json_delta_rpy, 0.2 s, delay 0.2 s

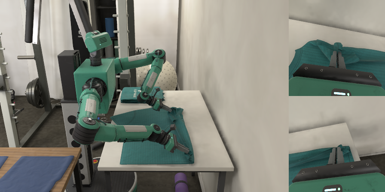R 594 -453 850, 85 0 -52, 0 -100 0, 4. L 535 3 867, 88 1 -47, 0 -100 -1, 4. Base. Camera 422 -1610 1657, -4 92 -39, 100 3 -2

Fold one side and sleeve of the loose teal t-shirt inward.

{"right": {"position": {"x": -3.5, "y": -0.4, "z": -3.8}, "grip": 0.00}, "left": {"position": {"x": -5.1, "y": -0.2, "z": -8.6}, "grip": 0.00}}
